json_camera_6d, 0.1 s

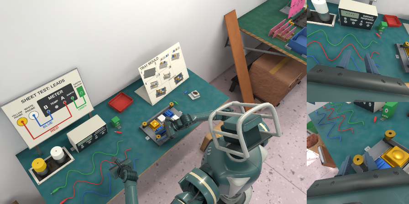R 30 214 1502, -78 52 35, -24 -76 61, 41. L -203 327 1306, -45 -9 89, 82 -43 38, 41. Base. Camera 1362, 4 -64 -77
{"right": {"position": [0.030, 0.214, 1.502], "rotation": [-0.580, -0.395, -0.713, -0.236, -0.756, 0.610], "gripper": 0.041}, "left": {"position": [-0.203, 0.327, 1.306], "rotation": [-0.346, -0.900, -0.263, 0.823, -0.426, 0.376], "gripper": 0.041}, "base": [0.000, 0.000, 0.000]}

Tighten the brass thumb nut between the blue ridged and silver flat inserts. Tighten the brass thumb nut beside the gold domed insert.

{"right": {"position": [0.031, 0.203, 1.491], "rotation": [-0.579, -0.395, -0.713, -0.236, -0.756, 0.610], "gripper": 0.041}, "left": {"position": [-0.188, 0.299, 1.328], "rotation": [-0.470, -0.857, -0.212, 0.736, -0.513, 0.442], "gripper": 0.041}, "base": [0.000, 0.000, 0.000]}
